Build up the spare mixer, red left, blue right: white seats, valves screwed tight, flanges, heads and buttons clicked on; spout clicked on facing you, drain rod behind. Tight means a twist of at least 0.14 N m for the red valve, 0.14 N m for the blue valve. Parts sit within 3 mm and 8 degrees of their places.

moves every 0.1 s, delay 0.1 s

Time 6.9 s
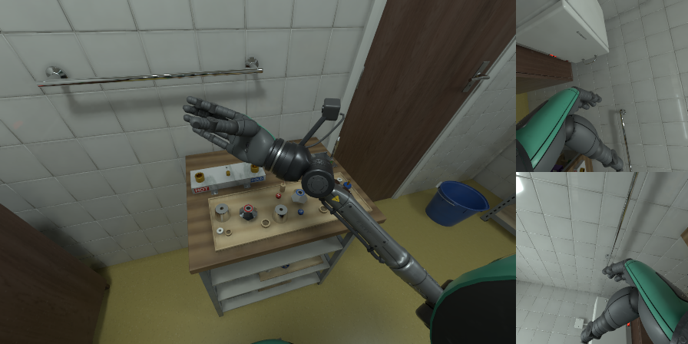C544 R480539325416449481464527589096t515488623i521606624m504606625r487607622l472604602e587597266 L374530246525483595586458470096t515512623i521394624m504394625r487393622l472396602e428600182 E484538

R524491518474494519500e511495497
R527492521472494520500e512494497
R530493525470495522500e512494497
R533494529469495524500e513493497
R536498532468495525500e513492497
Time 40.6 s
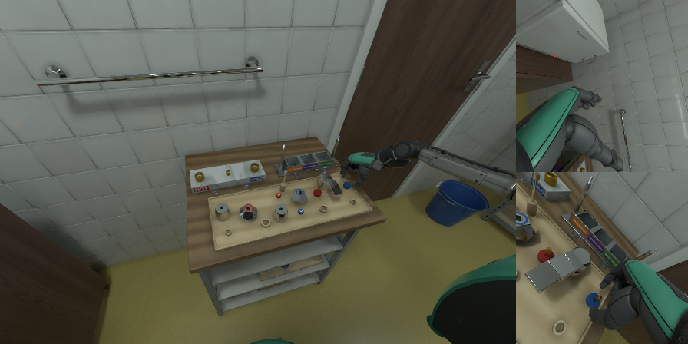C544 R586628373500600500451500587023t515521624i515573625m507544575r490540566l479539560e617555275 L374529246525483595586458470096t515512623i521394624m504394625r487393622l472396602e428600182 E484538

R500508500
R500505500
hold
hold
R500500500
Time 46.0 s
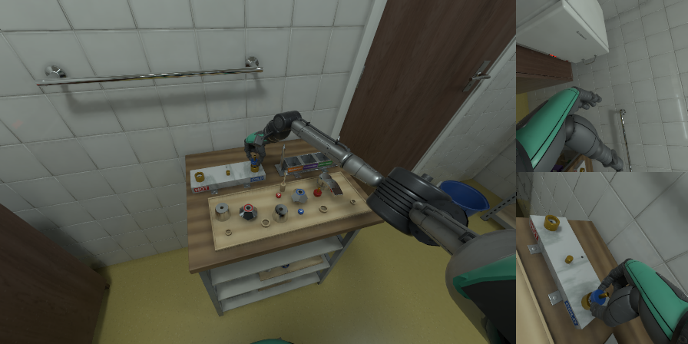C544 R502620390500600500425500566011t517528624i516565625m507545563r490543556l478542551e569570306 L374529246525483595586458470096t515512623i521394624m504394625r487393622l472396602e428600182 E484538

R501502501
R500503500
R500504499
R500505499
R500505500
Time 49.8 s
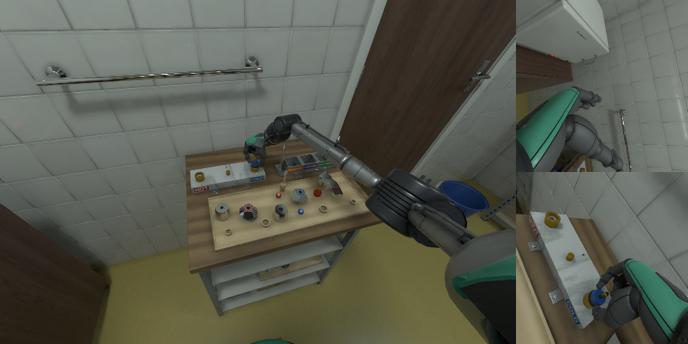C544 R502622390500600500425500566014t505526624i527567625m507545570r490542562l478541556e568571306 L374529246525483595586458470096t515512623i521394624m504394625r487393622l472396602e428600182 E484538

Rt498510499i503491499
Rt507512498i496488497
Rt510513498i492487496
Rt512508499i494490497
Ri494490497
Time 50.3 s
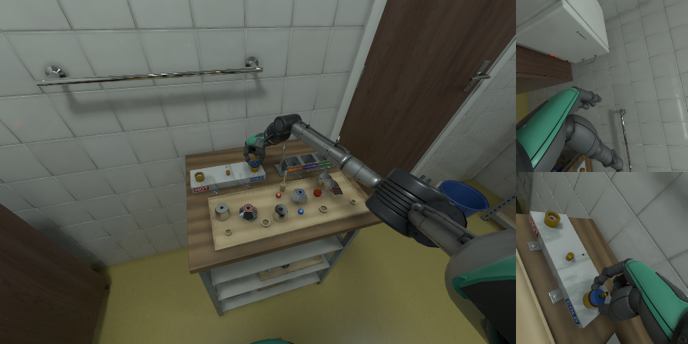C544 R502622390500600500425500566003t503534624i529559625m507545570r490542562l478541556e568571306 L374529246525483595586458470096t515512623i521394624m504394625r487393622l472396602e428600182 E484538

Rt512509498i494490496
Rt512510497i493490495
Rt513511496i493490495
Rt513512496i493489495
Rt512513496i494488496
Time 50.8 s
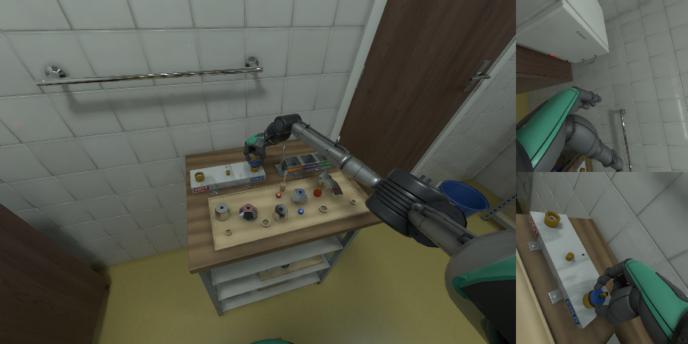C544 R502622390500600500425500566010t510530624i522564625m507545570r490542562l478541556e568571306 L374529246525483595586458470096t515512623i521394624m504394625r487393622l472396602e428600182 E484538

Rt510514495i495486495
Rt509515495i498486496
Rt504500499i498501500
Rt502497500i499504500
Rt501496500i499504500
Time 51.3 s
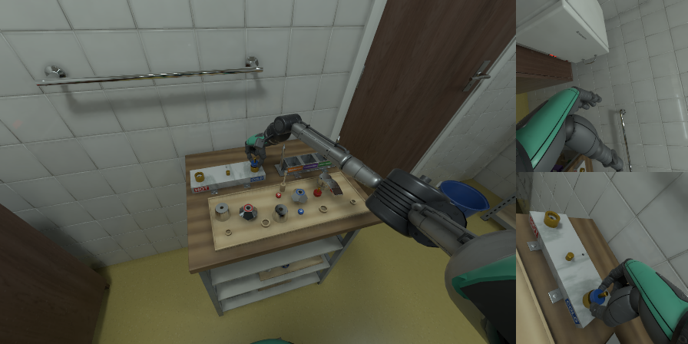C544 R502622390500600500425500566014t518527624i515567625m507545570r490542562l478541556e568571306 L374529246525483595586458470096t515512623i521394624m504394625r487393622l472396602e428600182 E484538

Rt496497500i503503500
Rt489500500i510500500
Rt484504500i515496500
Rt485507500i514493500
Rt493508499i506492499
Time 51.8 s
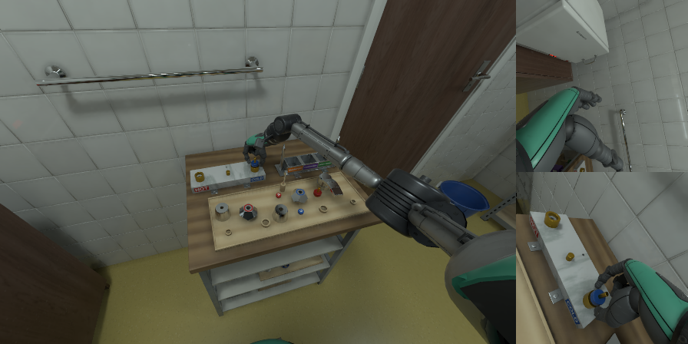C544 R502622390500600500425500566012t502528624i530565625m507545570r490542562l478541556e568571306 L374529246525483595586458470096t515512623i521394624m504394625r487393622l472396602e428600182 E484538

R500500500t503511499i498489498
Rt510514498i493486496
Rt512509499i493489497
hold
Rt511508498i494491496
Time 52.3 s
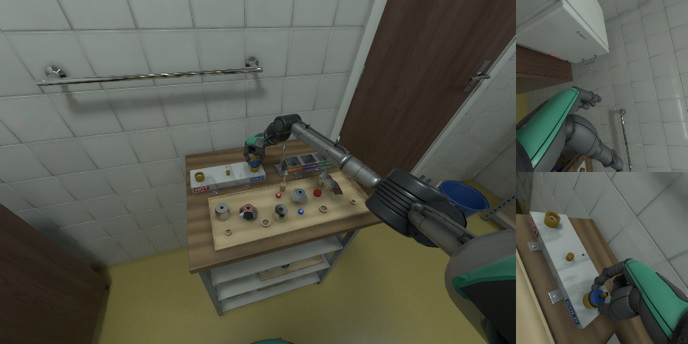C544 R502622390500600500425500566003t504534624i528559625m507545570r490542562l478541556e568571306 L374529246525483595586458470096t515512623i521394624m504394625r487393622l472396602e428600182 E484538

Rt511509498i494490496
Rt512510497i493490495
Rt512511496i493489495
Rt512512495i494488495
Rt511514495i495487495
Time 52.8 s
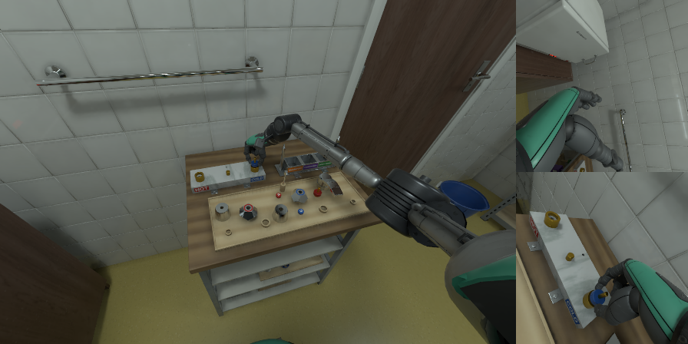C544 R502622390500600500425500566010t511529624i520564625m507545570r490542562l478541556e568571306 L374529246525483595586458470096t515512623i521394624m504394625r487393622l472396602e428600182 E484538

Ri497486496
Rt504500500i497500500
Rt503498500i499503500
Rt502496500i499504500
Rt500497500i501503500
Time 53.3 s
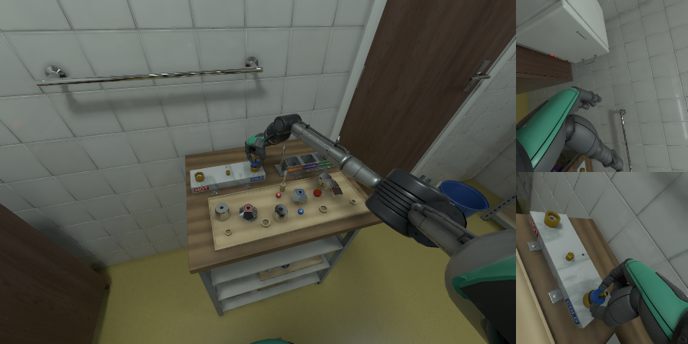C544 R502622390500600500425500566015t518526624i515568625m507545570r490542562l478541556e568571306 L374529246525483595586458470096t515512623i521394624m504394625r487393622l472396602e428600182 E484538

Rt492498500i507501500
Rt485502500i513497500
Rt484506500i515494500
Rt490508499i510493499
Rt499510499i501491498
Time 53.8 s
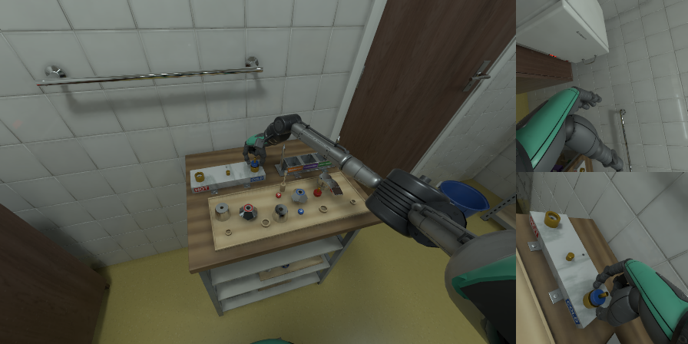C544 R502622390500600500425500566012t502528624i530565625m507545570r490542562l478541556e568571306 L374529246525483595586458470096t515512623i521394624m504394625r487393622l472396602e428600182 E484538

Rt507513499i494488497
Rt510514498i492486496
Rt511509499i494490497
Rt512509499
Rt512509498i494490496
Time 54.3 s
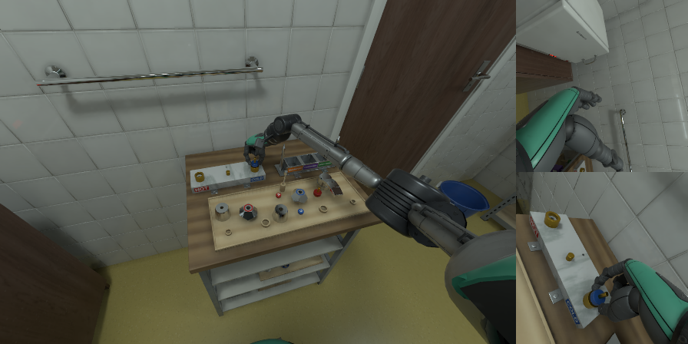C544 R502622390500600500425500566004t504533624i528560625m507545570r490542562l478541556e568571306 L374529246525483595586458470096t515512623i521394624m504394625r487393622l472396602e428600182 E484538

Rt512510497i493490496
Rt513511496i492490495
Rt513512495i493489495
Rt513514495i495488495
Rt511515495i497486496
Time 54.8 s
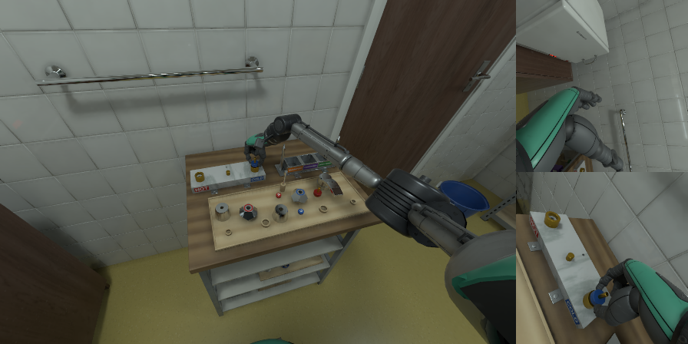C544 R502622390500600500425500566011t512529624i519564625m507545570r490542562l478541556e568571306 L374529246525483595586458470096t515512623i521394624m504394625r487393622l472396602e428600182 E484538

hold
Rt503499500i498501500
Rt502496500i499504500
R500500499t500496500i499504500
Rt495497500i504503500
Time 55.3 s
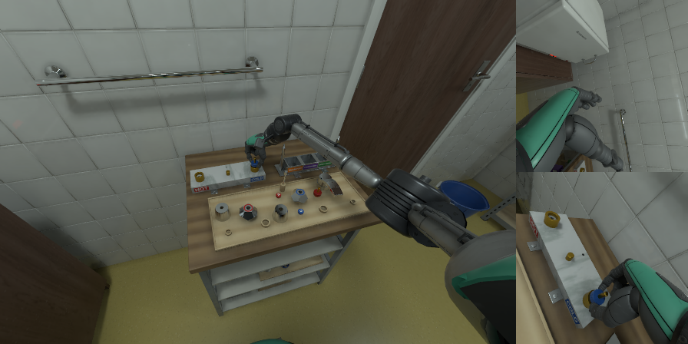C544 R502622390500600500425500566016t518525624i515568625m507545570r490542562l478541556e568571306 L374529246525483595586458470096t515512623i521394624m504394625r487393622l472396602e428600182 E484538

Rt488501500i511499500
Rt484505500i515495500
Rt486507499i513493499
Rt495509499i505492499
Rt505512499i497489498
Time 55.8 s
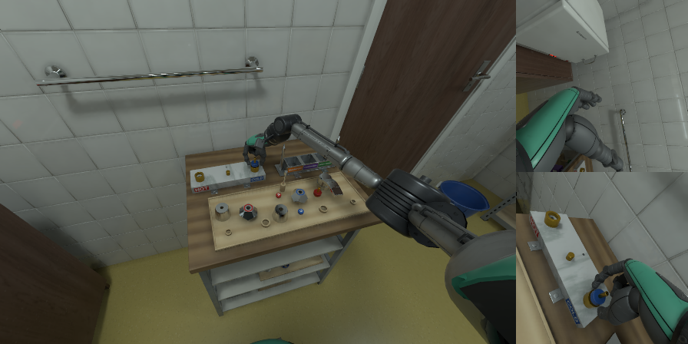C544 R503623390500600500425500566007t500531624i532562625m507545570r490542562l478541556e568571306 L374529246525483595586458470096t515512623i521394624m504394625r487393622l472396602e428600182 E484538

Rt510514498i492486496
Rt511509499i493489497
Rt511508499i494490497
Rt512508498i494490496
Rt512509497i493490495
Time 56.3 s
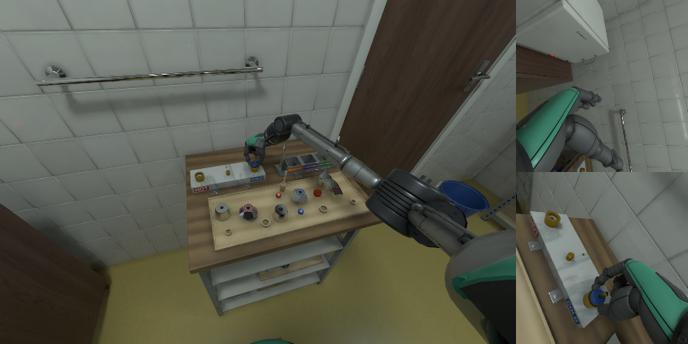C544 R502622390500600500425500566005t505533624i528560625m507545570r490542562l478541556e568571306 L374529246525483595586458470096t515512623i521394624m504394625r487393622l472396602e428600182 E484538

Rt513510497i493490495
Rt513511496i493489495
Rt512513496i494488496
Rt511514495i495486495
hold
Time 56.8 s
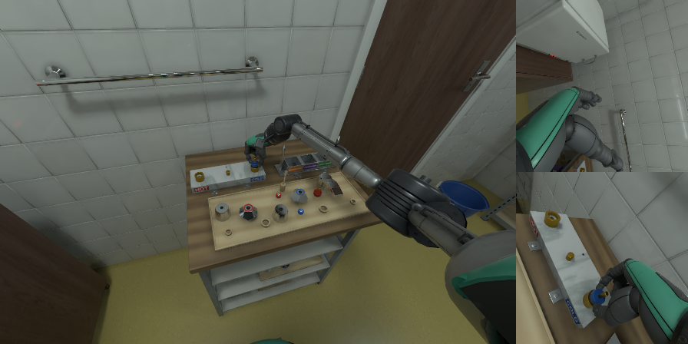C544 R502623390500600500425500566011t514529624i518565625m507545570r490542562l478541556e568571306 L374529246525483595586458470096t515512623i521394624m504394625r487393622l472396602e428600182 E484538

Rt504500500i497500500
Rt502497500i498503500
Rt502496500i499504500
Rt498497499i502503499
R500500500t491499500i509500500
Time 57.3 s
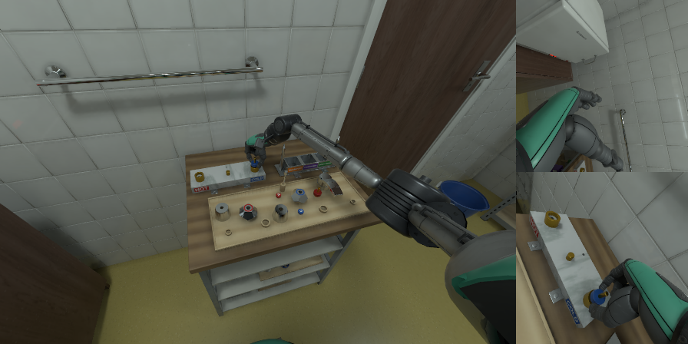C544 R502623390500600500425500566017t518525624i515569625m507545570r490542562l478541556e568571306 L374529246525483595586458470096t515512623i521394624m504394625r487393622l472396602e428600182 E484538

Rt484503500i514496500
Rt484507500i514493500
Rt491508500i508492500
Rt502511499i500490498
Rt509513499i494487497
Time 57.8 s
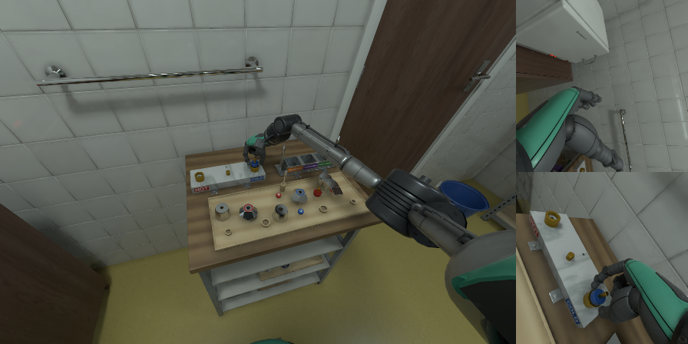C544 R502623390500600500425500566004t501533624i531560625m507545570r490542562l478541556e568571306 L374529246525483595586458470096t515512623i521394624m504394625r487393622l472396602e428600182 E484538

Rt510513498i492487496
Rt511508499i493490497
Rt512508498i494491496
Rt513509498i494490496
Rt512510496i493490495
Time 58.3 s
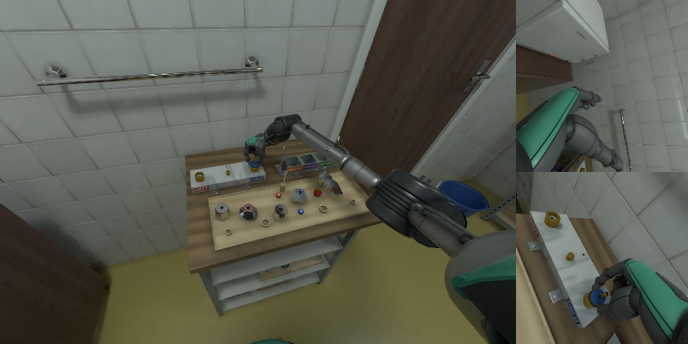C544 R502623390500600500425500566006t505532624i527561625m507545570r490542562l478541556e568571306 L374529246525483595586458470096t515512623i521394624m504394625r487393622l472396602e428600182 E484538

Rt513511496i493489495
Ri493488495
Rt511514495i495487495
Rt510515495
Ri499486496
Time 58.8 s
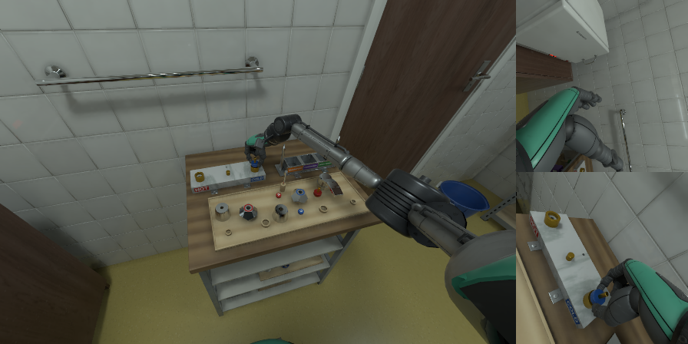C544 R502623390500600500425500566011t516529624i517565625m507545570r490542562l478541556e568571306 L374529246525483595586458470096t515512623i521394624m504394625r487393622l472396602e428600182 E484538

Rt503498500i498502500
Rt501495500i498504500
Rt500495500i500504500
Rt494498500i506502500
R500500500t486502500i512498500
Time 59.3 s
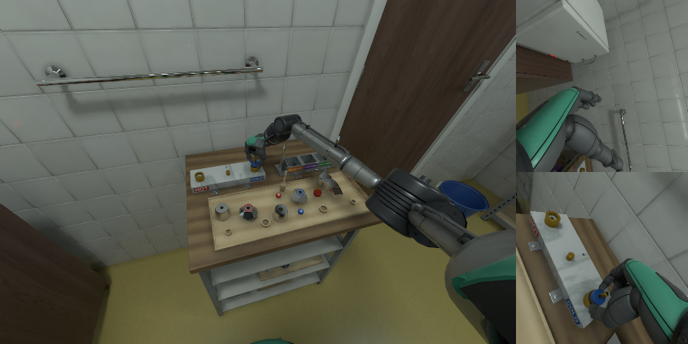C544 R502623390500600500425500566018t517524624i517569625m507545570r490542562l478541556e568571306 L374529246525483595586458470096t515512623i521394624m504394625r487393622l472396602e428600182 E484538

Rt483506500i515494500
Rt488508500i511493500
Rt497509499i503491499
Rt506512498i495488497
Rt510514498i492486496
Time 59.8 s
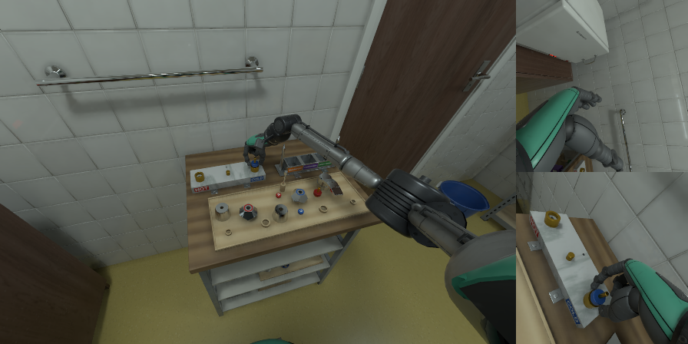C544 R502623390500600500425500566003t502534624i530559625m507545570r490542562l478541556e568571306 L374529246525483595586458470096t515512623i521394624m504394625r487393622l472396602e428600182 E484538

Rt512509499i494490497
hold
Rt512509498i494491496
Rt512510497i493490495
Rt513510496i492490495
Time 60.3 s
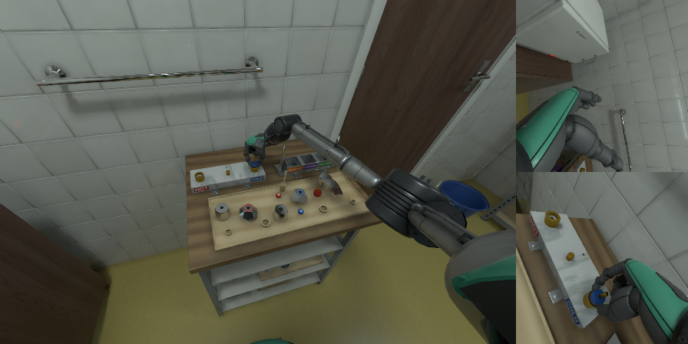C544 R502623390500600500425500566007t506531624i526561625m507545570r490542562l478541556e568571306 L374529246525483595586458470096t515512623i521394624m504394625r487393622l472396602e428600182 E484538

Rt513512496i493489495
Rt512513495i494487495
Rt510514495i496486495
Rt508515495i498486496
Rt503500500i498501500
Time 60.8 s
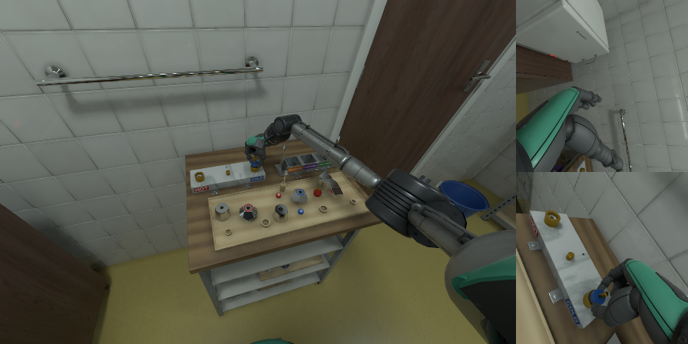C544 R502623390500600500425500566011t517529624i516565625m507545570r490542562l478541556e568571306 L374529246525483595586458470096t515512623i521394624m504394625r487393622l472396602e428600182 E484538

Rt502496500i499504500
Rt501496500i499504500
Rt497497500i503503500
Rt489500500i510500500
Rt484504500i515496500
